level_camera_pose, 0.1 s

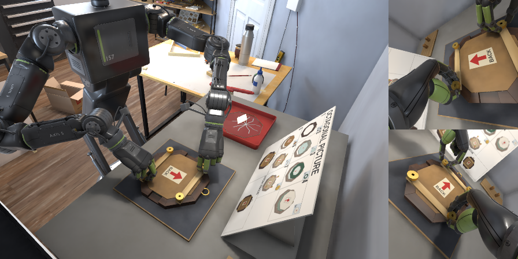R -143 582 470, 0 100 0, 96 0 -30, 15, tips 13 31 124, 24 59 125, 7 64 125, -10 42 56, -22 41 51. L 55 581 513, 0 100 1, 17 -1 98, 15, tips 15 -32 124, 25 -62 125, 5 -61 124, -10 -42 57, -22 -41 51. Base. Camera 632, 2 64 77, 100 -4 0
R464645367500600500596500470015t500500500i500500500m500500500r500500500l500500500 L514645378500600501517499598015t500500500i500500500m500500500r500500500l500500500 B500500500

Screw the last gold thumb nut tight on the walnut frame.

R464645367500600500582500442000t504526490i498490496m499486494r500501499l500501499 L514645378500600501545499589000t503475490i497516494m500511495l500500501
